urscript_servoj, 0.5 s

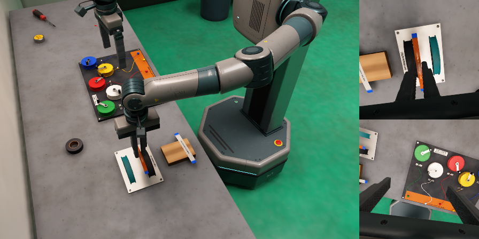R joints 110 2 -100 49 -69 97 -134, 735 -7 263, 0 0 -100, 0 -100 0, 128. L joints 99 26 -111 52 106 -80 -75, 800 292 81, 4 -1 -100, 99 -15 4, 13. Torso joints 613. Camera 1017 908 939, -35 -58 -74, -86 51 0
servoj([1.9264, 0.0414, -1.7385, 0.8480, -1.2083, 1.6927, -2.3429]) # right
rq_move(0) # right
servoj([1.7314, 0.4503, -1.9334, 0.9081, 1.8578, -1.3939, -1.3058]) # left
rq_move(229) # left
set_torso([0.613])

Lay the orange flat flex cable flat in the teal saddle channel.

servoj([1.9270, 0.0417, -1.7383, 0.8502, -1.2080, 1.6927, -2.3409]) # right
servoj([1.6253, 0.2481, -1.8838, 0.4489, 1.8591, -1.4326, -1.5255]) # left
rq_move(230) # left
